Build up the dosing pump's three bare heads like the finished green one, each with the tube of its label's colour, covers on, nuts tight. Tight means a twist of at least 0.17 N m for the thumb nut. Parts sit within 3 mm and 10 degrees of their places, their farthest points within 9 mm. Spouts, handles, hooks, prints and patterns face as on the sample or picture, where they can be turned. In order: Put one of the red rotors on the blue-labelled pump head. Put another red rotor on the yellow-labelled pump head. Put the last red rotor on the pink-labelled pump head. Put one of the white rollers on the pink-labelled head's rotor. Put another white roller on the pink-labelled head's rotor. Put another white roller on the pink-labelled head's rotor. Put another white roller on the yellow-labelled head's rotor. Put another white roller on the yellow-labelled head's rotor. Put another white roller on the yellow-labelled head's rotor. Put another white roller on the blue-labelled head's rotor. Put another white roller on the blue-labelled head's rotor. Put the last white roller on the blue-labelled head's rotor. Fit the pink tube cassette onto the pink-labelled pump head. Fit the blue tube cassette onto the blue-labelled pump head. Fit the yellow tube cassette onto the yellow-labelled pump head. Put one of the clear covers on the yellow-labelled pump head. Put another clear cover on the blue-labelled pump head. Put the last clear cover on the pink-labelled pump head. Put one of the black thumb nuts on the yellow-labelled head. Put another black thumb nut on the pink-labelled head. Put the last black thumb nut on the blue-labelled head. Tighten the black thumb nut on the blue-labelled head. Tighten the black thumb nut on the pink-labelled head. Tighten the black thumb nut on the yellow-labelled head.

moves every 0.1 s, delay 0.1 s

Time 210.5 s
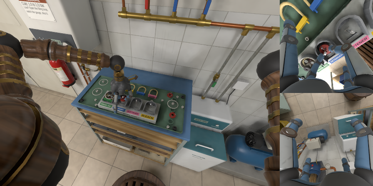C548 R706610289500600500475500597195t500390679i609500679m500609679r391500679e609552323 L471657379499600500595501470027t500523678i629500671m501476679r385500677e379548348

L500503499
L500503499
hold
hold
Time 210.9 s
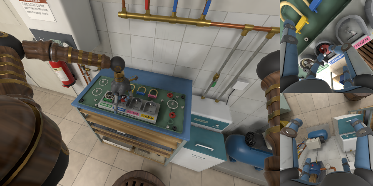C548 R706610289500600500475500597195t500390679i609500679m500609679r391500679e609552323 L471658380499600500595501470027t500524678i629500671m501477678r385500677e379549349

L499500499m498513493
hold
hold
hold
L500499499
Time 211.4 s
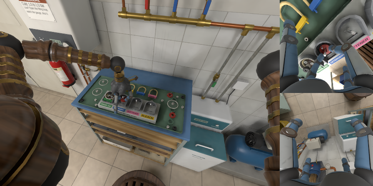C548 R706610289500600500475500597195t500390679i609500679m500609679r391500679e609552323 L471658379499600500595501470027t500524678i629500671m501477678r385500677e379549349

hold
hold
hold
Lm498512494
Lt500496498m499506497
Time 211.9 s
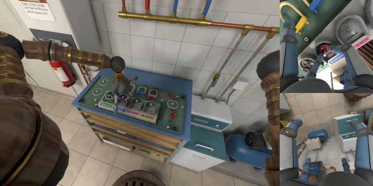C548 R706610289500600500475500597195t500390679i609500679m500609679r391500679e609552323 L472657379499600500595501470027t500524678i629500671m500477678r385500677e379549349

Lt500501500m501500500
L499500499m500499500
Lt500502500m500498500
Lt500503500m500497500
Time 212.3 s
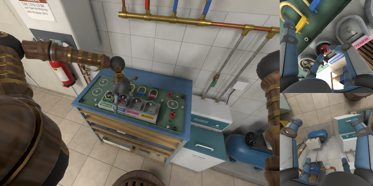C548 R706610289500600500475500597195t500390679i609500679m500609679r391500679e609552323 L471657379499600500595501470029t500525678i629500671m500476678r385500677e379549349

Lm500496500
Lt500503501
Lt500504501m500495502
L500496499m500495502
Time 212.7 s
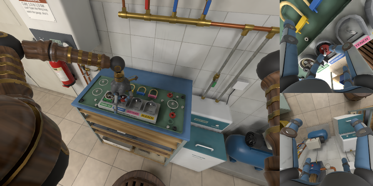C548 R706610289500600500475500597195t500390679i609500679m500609679r391500679e609552323 L471657379499600500595501470030t500525678i629500671m500476677r385500677e379549349

L501490499t500505501m500494502
L510482496500498500500m500495502
L522476492500496500500t500500501i505500496m500499500r490500495
L534477488500493500500t500499500i511500492m500501500r483500491
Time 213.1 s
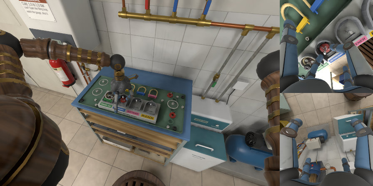C548 R706610289500600500475500597195t500390679i609500679m500609679r391500679e609552323 L473653379499600500596501471040t500530679i629500671m500470679r385500677e380547349

L544484486500490500500r483500490
L550490485500488500500i508500494r485500490
L551495484500487500500i505500496r488500491
L550497483500487500500i505500496r491500494
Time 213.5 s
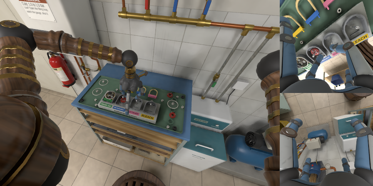C548 R706610289500600500475500597195t500390679i609500679m500609679r391500679e609552323 L491646374499600500599501485038t500529679i638500665m500471679r367500667e393543357

L550499483500487499500i505500496r494500496
L550499484500488499500i505500496r495500496
L550499484500488499500i505500496
L550500483501487500500
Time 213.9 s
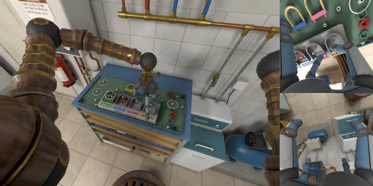C548 R706610289500600500475500597195t500390679i609500679m500609679r391500679e609552323 L513646367499600500600501505038t500529679i642500661m500471679r357500660e414544366

L550501483501487500500
L550502484500488499500
L549503484500488499500
L546508484500488499500
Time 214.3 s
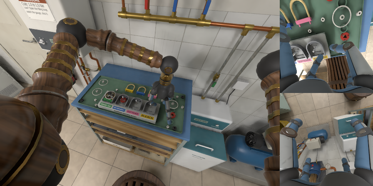C548 R706611289500600500475500597195t500390679i609500679m500609679r391500679e609552323 L535646360499600500597501525038t500529679i646500658m500471679r355500658e436546371

L544513485501488499500
L534519489501489499500
L521523492500492499500
L509520497500495499500
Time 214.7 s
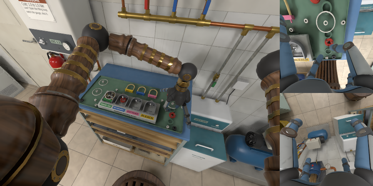C548 R706611289500600500475500597195t500390679i609500679m500609679r391500679e608552323 L554652354498600500591502542038t500529679i646500658m500471679r354500658e457551372

L502514499
L499507499
hold
hold
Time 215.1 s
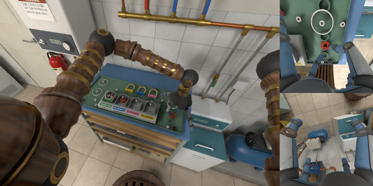C548 R706610289500600500475500597195t500390679i609500679m500609679r391500679e608552323 L557659353499600500589501546038t500529679i646500658m500471679r354500658e460556372

hold
hold
hold
hold
hold
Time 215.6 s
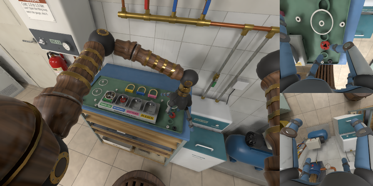C548 R706611289500600500475500597195t500390679i609500679m500609679r391500679e608552323 L557659353499600500589501546038t500529679i646500658m500471679r354500658e460556372

L498500499
L497500500
hold
hold
L499500499
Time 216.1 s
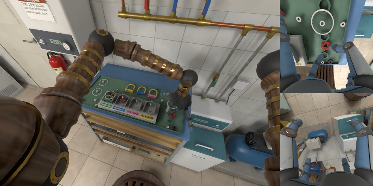C548 R706611289500600500475500597195t500390679i609500679m500609679r391500679e608552323 L557659353499600500589501546038t500529679i646500658m500471679r354500658e460556372

L499505498
L499511498
L499515499500501499500
L499516499
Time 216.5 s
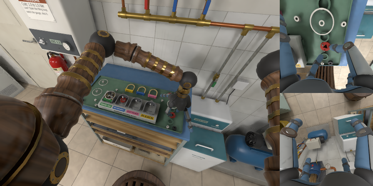C548 R706611289500600500475500597195t500390679i609500679m500609679r391500679e608552323 L557663353499600500589501546038t500529679i646500658m500471679r354500658e460557372

L499512499
L499508499
hold
hold
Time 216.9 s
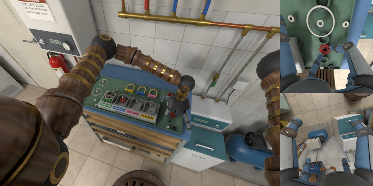C548 R706611289500600500475500597195t500390679i609500679m500609679r391500679e608552323 L557668353500600500589500545038t500529679i646500658m500471679r354500658e461561372

hold
Lt500496500m500505500
hold
Lt500496500m500505500
Lt500499500m500501500
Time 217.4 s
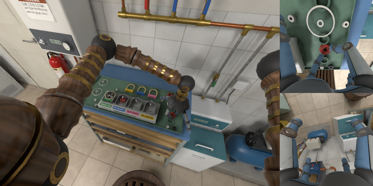C548 R706611289500600500475500597195t500390679i609500679m500609679r391500679e608552323 L557668353500600500589500545032t500526679i646500658m500474679r354500658e461561372

Lt500496498i498500502m500506497r502500502
Lt500493496i493500506m500511494r507500506
L499496499t500496498m500506497r508500506
L498488499i492500506m500506497r508500506
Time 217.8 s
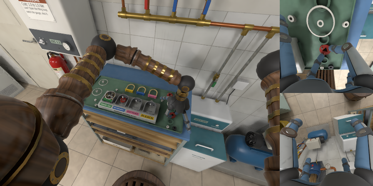C548 R706611289500600500475500597195t500390679i609500679m500609679r391500679e608552323 L557668353500600500589500545028t500524678i642500661m500476678r358500661e461561372

L496476500501503500500i492500506r508500506
L493464501500507500500t500496498i492500506m500507497r508500505
L484460503500514500500t500495498i492500505r508500505
L472462506500521500500i493500505m500508497r508500505
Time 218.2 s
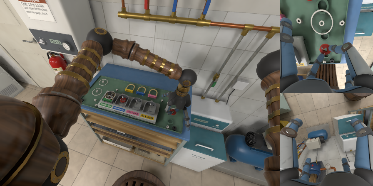C548 R706611288500600500475500597195t500390679i609500679m500609679r391500679e608552323 L555656353500600500593500538029t500525678i633500668m500476678r369500668e458555372

L462471509500525500500t500494497i493500504m500509496r507500504
L455482511499526500500t500493497i493500504m500511495r508500504
L451492512499526500500t500492496i496500502m500512494r508500504
L452497512500525500500t500491495i495500502m500514493r506500503
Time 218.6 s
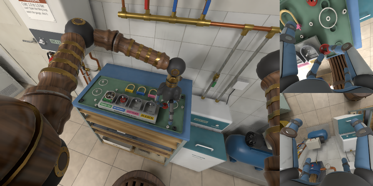C548 R706610289500600500475500597195t500390679i609500679m500609679r391500679e608552323 L538645358501600500600499501028t500524678i624500673m500477678r378500673e441546371

L458499511500522501500i495500502r505500503e460504495
L465500508500517501500t500491496i495500502r504500502e469503494
L474500505500511501500i495500502e478501495
L483500504
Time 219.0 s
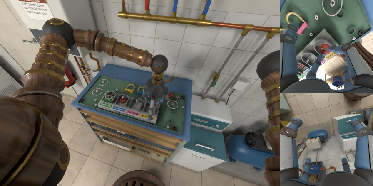C548 R706610288500600500475500597195t500390679i609500679m500609679r391500679e609551323 L522645362501600500596500471027t500524678i619500676m500477678r384500676e423545369

L491499502
hold
hold
hold
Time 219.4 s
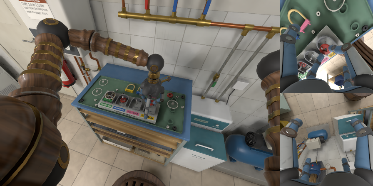C548 R706610289500600500475500597195t500390679i609500679m500609679r391500679e609552323 L518645363500600500595500469027t500524678i616500677m501477678r384500677e418545367

hold
hold
L499503500500499500500
L499506501500498500500
L499508501
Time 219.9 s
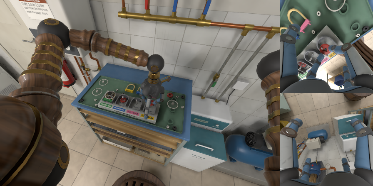C548 R706610289500600500475500597195t500390679i609500679m500609679r391500679e609552323 L518646363500600500595500470027t500524678i616500677m501477678r384500677e418545368

L499509500
L499512499
L499515499
L499515499
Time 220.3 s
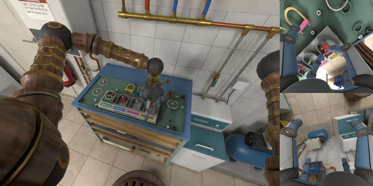C548 R706610289500600500475500597195t500390679i609500679m500609679r391500679e609552323 L518651364500600500596500471027t500524678i616500677m501477678r384500677e419548368

L499513499
L499510499
L499507499
L499505499
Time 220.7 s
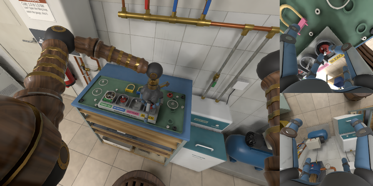C548 R706610289500600500475500597195t500390679i609500679m500609679r391500679e609552323 L518657363500600500596500471027t500524678i616500677m501477678r384500677e420552369

L499504499
hold
Lm498513493
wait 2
L499500499
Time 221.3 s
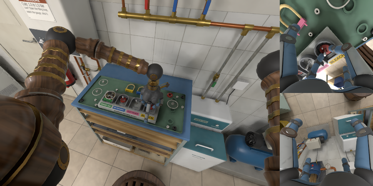C548 R706611289500600500475500597195t500390679i609500679m500609679r391500679e609552323 L518658364500600500596501471027t500524678i616500677m501477678r384500677e420552369

hold
hold
hold
L499499499
hold
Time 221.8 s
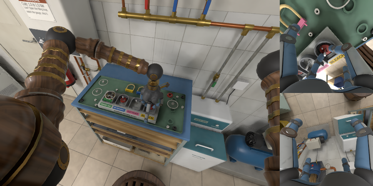C548 R706610289500600500475500597195t500390679i609500679m500609679r391500679e609552323 L519657363500600500596500471027t500524678i616500677m500477678r384500677e420552369

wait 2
Lt500493497m499509496
Lt500498499m500503499
Lt500501500m500499500
Lt500502500m500499500
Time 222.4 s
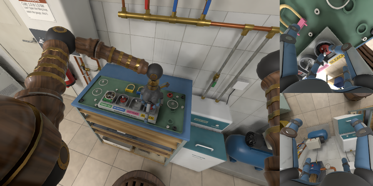C548 R706610289500600500475500597195t500390679i609500679m500609679r391500679e609552323 L519657363500600500596500471028t500524678i616500677m500477678r384500677e420552369

Lt500503500m500498500
Lt500503500m500497500
Lt500503500
Lt500504501m500496501
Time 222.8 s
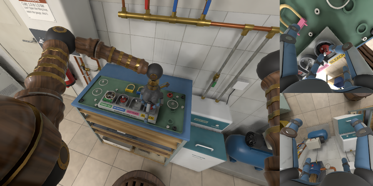C548 R706610289500600500475500597195t500390679i609500679m500609679r391500679e609552323 L519657363500600500596500471030t500525678i616500677m500476678r384500677e420552369

L499499500m500496501
L500493501t500504502m500495501
L504487504500498500500t500504502
L512484510500494500500t500502501i504500498r496500498
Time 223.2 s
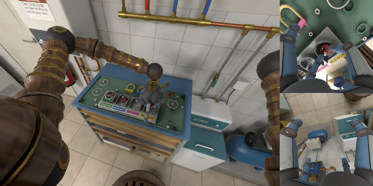C548 R706610289500600500475500597195t500390679i609500679m500609679r391500679e609552323 L519656364500600500596500471035t500528678i616500677m500473678r384500677e420552369

L519484515500488500500t500499500i515500492m500500501r485500492
L523487519500480500500t500499500i517500491r483500491
L525492520500473500500i517500490m500501500r479500487
L525495520500471500500i514500490r484500489
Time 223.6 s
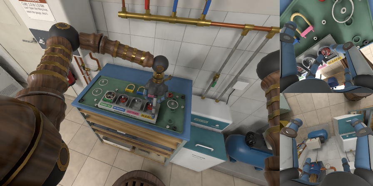C548 R706610289500600500475500597195t500390679i609500679m500609679r391500679e609552323 L526650370500600500599500489038t500529679i628500671m500471679r372500671e426549370

L525497520500471499500i513500490r488500491
L524498520501471499500
L524498521501471500500r497500497
L525499520501471500500i502500498
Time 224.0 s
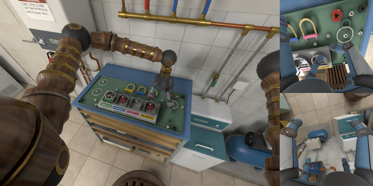C548 R706611288500600500475500597195t500390679i609500679m500609679r391500679e609552323 L538649379500600499594500534037t500528679i644500660m500472679r355500659e437550372

L525501520501471500500r499500499
L524502520501471499500i501500499r496500496
L524503520501471499500
L523506520501471500500r496500497
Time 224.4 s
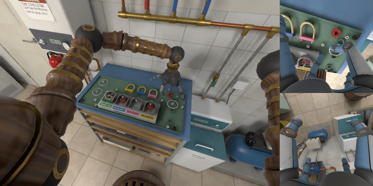C548 R706611288500600500475500597195t500390679i609500679m500609679r391500679e608552323 L549649388500600499570501571037t500528679i645500658m500472679r357500660e449552372

L523509519501471500500r496500496
L520513516501472499500r498500498
L514517512501476499500
L507516506501487499500
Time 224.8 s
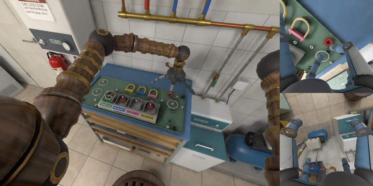C548 R706611288500600500475500597195t500390679i609500679m500609679r391500679e608552323 L559653397500600499533501594037t500528679i646500657m500472679r354500657e461556372

L501510502
L499504499501500500500
hold
hold
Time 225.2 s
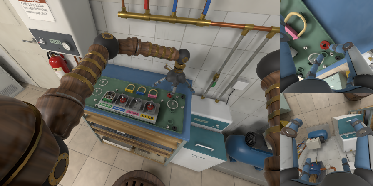C548 R706610288500600500475500597195t500390679i609500679m500609679r391500679e608552323 L561659399500600500521500598037t500528679i646500657m500472679r354500657e464559371

hold
L498499500
hold
hold
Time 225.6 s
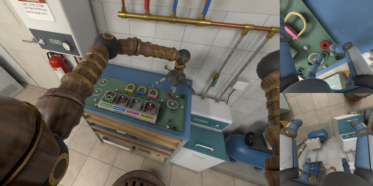C548 R706611288500600500475500597195t500390679i609500679m500609679r391500679e608552323 L561659399500600500521500598037t500528679i646500657m500472679r354500657e464559371

hold
L499505499
L499512499
L498516499
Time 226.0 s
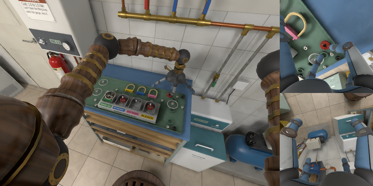C548 R706610288500600500475500597195t500390679i609500679m500609679r391500679e608552323 L561660399500600500521500598037t500528679i646500657m500472679r354500657e464560371

L498515499
L499512499500500499500
L499508499
L498504499
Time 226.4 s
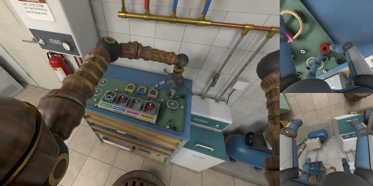C548 R706611288500600500475500597195t500390679i609500679m500609679r391500679e608552323 L561666398500600500521500598037t500528679i646500657m500472679r354500657e465564371

hold
hold
Lt500497500m500502500
Lt500495500m500505500
Lt500495500
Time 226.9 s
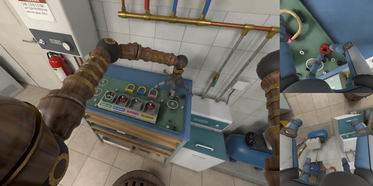C548 R706610288500600500475500597195t500390679i609500679m500609679r391500679e608552323 L561668399500600500521500598036t500528679i646500657m500472679r354500657e465564371

Lt500496500m500505500
Lt500496498i499500502m500505497r502500502
Lt500493496i494500505m500510494r507500506
L499498500t500490494i493500506m500514492r507500506
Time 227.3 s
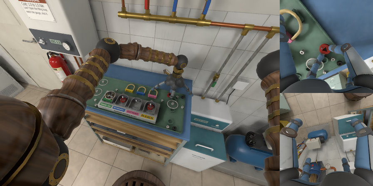C548 R706610288500600500475500597195t500390679i609500679m500609679r391500679e608552323 L561667399500600500521500598029t500524680i646500657m500475679r354500657e465564371

L499490499i489500509r508500506
L497479498500501500500i493500505m500514493r508500506
L491468496500508500500i495500503r508500506
L484461494500516500500t500493496i498500502m500512494r508500505
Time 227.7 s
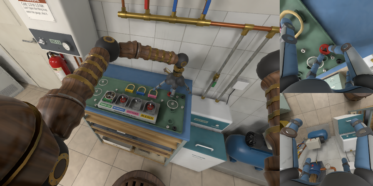C548 R706611288500600500475500597195t500390679i609500679m500609679r391500679e608552323 L561663398500600500522500598028t500523678i632500669m500476678r363500665e464562371

L475464490500523500500t500494497m500511495r508500505
L467471486500527500500t500492496i502500498m500512494r508500505
L460480483500529500500t500491496i499500500m499514493r508500505
L458486482499530500500i496500502r508500504
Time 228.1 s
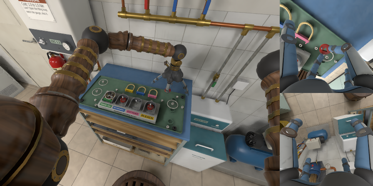C548 R706610288500600500475500597195t500390679i609500679m500609679r391500679e608552323 L551649395500600501551499586028t500523678i629500671m500476678r373500671e452552372

L457492482499530501500i494500504
L456497481499530501500i493500504r504500502
L456499481499530500500i496500502r504500502
L456500481499530500500
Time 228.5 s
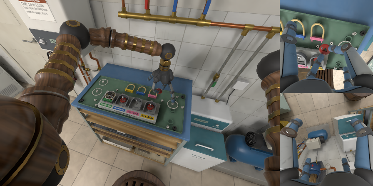C548 R706610288500600500475500597195t500390679i609500679m500609679r391500679e609552323 L534645387500600501584499554028t500523678i623500674m500476678r381500676e433547371

L455500481499530501500i499500500
L455500481500530501500i498500501
L456500482500530500500
L457500482499529500500i497500501m500515493
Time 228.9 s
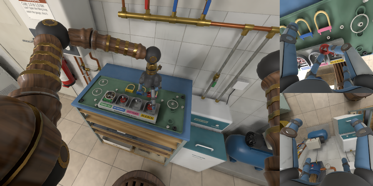C548 R706610288500600500475500597195t500390679i609500679m500609679r391500679e609552323 L515645379500600501599499511028t500523678i620500675m500476678r384500677e414545366

L462500483499526501500
L468500486499521501500
L478500490499512500500i498500501
L486499494
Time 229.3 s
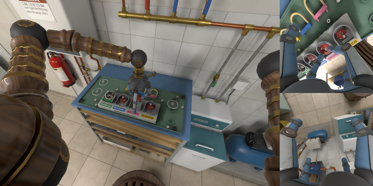C548 R706610289500600500475500597195t500390679i609500679m500609679r391500679e609552323 L498645372501600500596500472028t500523678i617500676m500476678r384500677e399544360

L494499497
L498499498500499501500t500494497m500510495r501500500
Lt500496498i501500499m500506497r499500499
Li504500498r496500498
